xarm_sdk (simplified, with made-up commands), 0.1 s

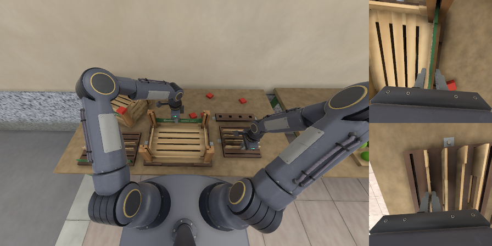R 358 -340 30, -1 1 -100, 100 -1 -1, 5. L 504 55 97, 0 0 -100, 100 0 0, 24. Base. Camera 44 0 746, 56 1 -83, 1 -100 0
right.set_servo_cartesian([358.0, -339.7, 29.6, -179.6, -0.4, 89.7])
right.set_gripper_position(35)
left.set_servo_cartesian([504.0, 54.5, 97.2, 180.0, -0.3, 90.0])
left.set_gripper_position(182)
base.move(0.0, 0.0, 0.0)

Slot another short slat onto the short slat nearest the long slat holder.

right.set_servo_cartesian([358.0, -340.4, 36.7, -179.5, -0.4, 89.7])
right.set_gripper_position(0)
left.set_servo_cartesian([504.1, 53.8, 104.4, 180.0, -0.3, 90.0])
